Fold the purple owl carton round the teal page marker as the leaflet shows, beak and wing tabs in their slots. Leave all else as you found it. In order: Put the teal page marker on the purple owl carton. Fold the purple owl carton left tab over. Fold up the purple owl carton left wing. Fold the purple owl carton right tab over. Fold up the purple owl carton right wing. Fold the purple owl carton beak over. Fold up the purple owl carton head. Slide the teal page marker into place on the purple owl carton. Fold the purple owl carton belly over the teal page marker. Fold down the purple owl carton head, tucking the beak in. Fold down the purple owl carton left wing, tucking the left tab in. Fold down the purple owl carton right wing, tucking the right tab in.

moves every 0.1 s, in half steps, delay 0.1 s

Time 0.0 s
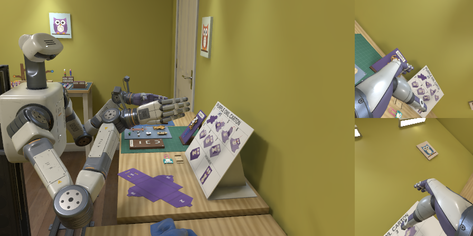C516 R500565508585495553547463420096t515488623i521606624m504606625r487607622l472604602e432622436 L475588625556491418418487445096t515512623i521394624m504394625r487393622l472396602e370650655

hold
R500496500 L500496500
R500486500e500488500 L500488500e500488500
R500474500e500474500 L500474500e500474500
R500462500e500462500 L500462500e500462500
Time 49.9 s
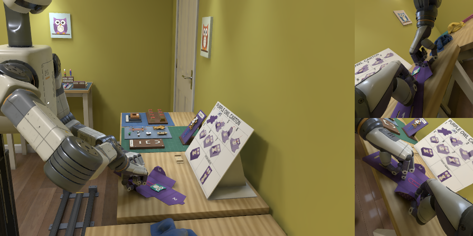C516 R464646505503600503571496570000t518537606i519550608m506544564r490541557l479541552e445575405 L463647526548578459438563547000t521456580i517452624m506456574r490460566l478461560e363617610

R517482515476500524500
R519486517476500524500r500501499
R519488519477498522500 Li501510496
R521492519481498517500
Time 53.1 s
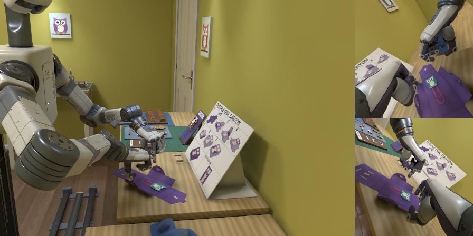C516 R470628499520596521568471568019t517523607i517571608m506543574r490540566l479539560e436567393 L481625525523594476433533566000t521456580i518453624m506456574r490460566l478461560e398608612

hold
hold
L500502500
hold
hold
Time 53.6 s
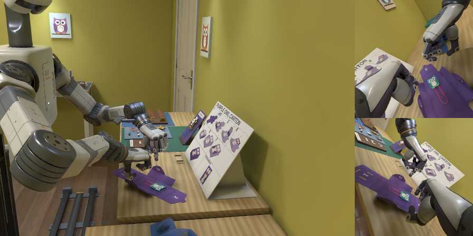C516 R470627499522595522567469567019t517523607i517571608m506543574r490540566l479539560e434567391 L483623526521595478433531568000t521456580i518453624m506456574r490460566l478461560e403606612

hold
L502502500
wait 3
Rt504502501i499503502m500500501
Rt525515503i499520508m499503517r500499505l500500501
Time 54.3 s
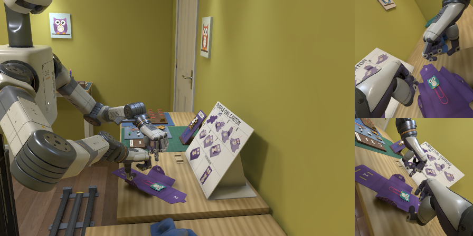C516 R470628499521595522567469567019t517523607i517571608m506543574r490540566l479539560e434567391 L483624526521595478433531568000t521456580i518453624m506456574r490460566l478461560e403606611

Rt544535496i501541507m497528545r498509535l500500514
Rt545552482i507559493m497580545r493551554l493523540
Rt524560469i510550483m499600516r493595532l483565537
Rt496552469m501583483r494595497l479578513
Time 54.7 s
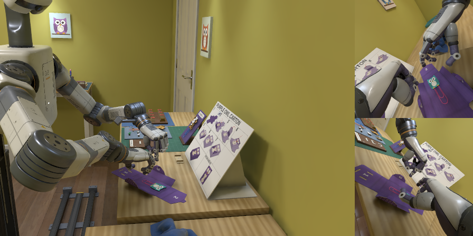C516 R470628499521595522567469567030t566562600i520623612m503592627r486564615l477546589e434567392 L483624526521595478433531568000t521456580i518453624m506456574r490460566l478461560e403606611

Rt488531480i505512490r498559477l486559490
Rt491511492i501501500m500512489r500517489l497520490
Rt497493506i494478518m499481513r500496503l500504497
Rt494478513i491445530m499432520r502454521l503480511
